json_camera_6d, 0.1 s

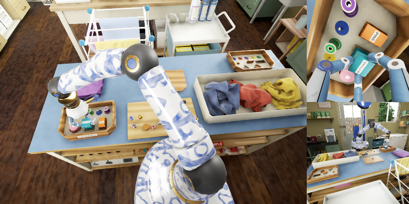R -326 89 738, 0 56 83, 14 82 -56, 40, tips 0 -19 147, 27 16 148, -29 18 148. Base. Camera 738, 0 -54 -84
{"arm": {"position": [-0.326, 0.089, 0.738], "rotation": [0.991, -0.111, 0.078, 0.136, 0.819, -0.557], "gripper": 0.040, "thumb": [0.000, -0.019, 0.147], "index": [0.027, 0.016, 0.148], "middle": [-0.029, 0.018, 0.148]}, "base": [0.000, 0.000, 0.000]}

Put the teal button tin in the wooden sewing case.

{"arm": {"position": [-0.327, 0.096, 0.750], "rotation": [0.991, -0.107, 0.085, 0.136, 0.825, -0.548], "gripper": 0.025, "thumb": [0.000, -0.014, 0.145], "index": [0.020, 0.012, 0.146], "middle": [-0.021, 0.013, 0.147]}, "base": [0.000, 0.000, 0.000]}
